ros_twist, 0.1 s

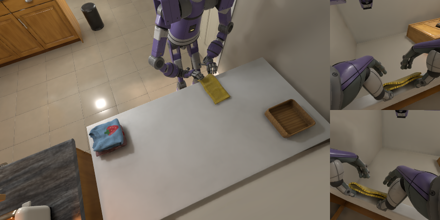R 319 -46 810, 86 47 -19, 21 1 98, 53, tips 15 14 125, 21 81 126, 4 82 125, -12 81 121. L 315 39 812, 90 -40 -18, -20 0 -98, 55, tips 15 -13 124, 21 -82 126, 4 -83 125, -12 -82 122. Base. Camera 991 -527 1833, -46 10 -88, 38 92 -9

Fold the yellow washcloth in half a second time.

right_twist: {linear: {x: 0.005, y: 0.009, z: 0.007}, angular: {x: 0.00, y: 0.00, z: 0.00}}
right_gripper: {position: 0.050}
right_thumb: {thumb_x: 0.000, thumb_y: 0.000, thumb_z: 0.000}
right_index: {index_x: 0.000, index_y: 0.014, index_z: 0.002}
right_middle: {middle_x: 0.000, middle_y: 0.021, middle_z: 0.000}
right_ring: {ring_x: 0.000, ring_y: -0.019, ring_z: 0.000}
left_twist: {linear: {x: 0.000, y: 0.000, z: 0.000}, angular: {x: 0.00, y: 0.00, z: 0.00}}
left_gripper: {position: 0.047}
left_thumb: {thumb_x: 0.000, thumb_y: -0.016, thumb_z: 0.000}
left_index: {index_x: 0.000, index_y: 0.011, index_z: 0.000}
left_middle: {middle_x: 0.000, middle_y: 0.010, middle_z: 0.000}
left_ring: {ring_x: 0.000, ring_y: 0.018, ring_z: 0.000}
cmd_vel: {linear: {x: 0.000, y: 0.000}, angular: {z: 0.00}}
